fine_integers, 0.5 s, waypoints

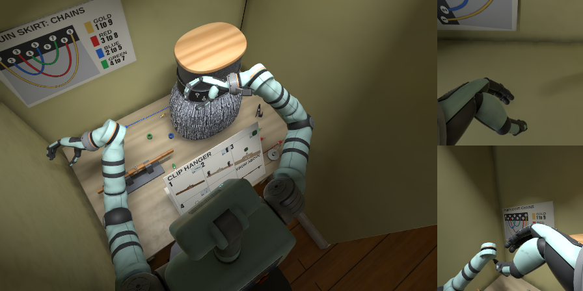R 465 -149 1197, -13 86 -49, 90 31 31, 29, tips 13 19 104, 18 60 105, 4 60 105. L 605 268 1003, -18 74 -65, -74 -54 -40, 44, tips 12 -11 105, 17 -67 106, 3 -67 105. Base. Camera 85 94 1890, 29 -30 -91, -57 -82 9
46503,-14940,119651,-11526,-19630,-10317,2866,1270,1861,10428,1787,5959,10519,396,6015,10541,60548,26763,100251,-21927,8956,6425,4374,1246,-1107,10473,1732,-6732,10566,323,-6749,10526,0,0,0

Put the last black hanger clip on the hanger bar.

45813,-28042,106430,-14906,-21198,-6496,2869,1284,1871,10432,1785,5971,10521,398,5974,10534,60573,26765,100212,-21927,8955,6424,4419,1252,-1105,10471,1730,-6667,10569,323,-6705,10523,-2,25,2
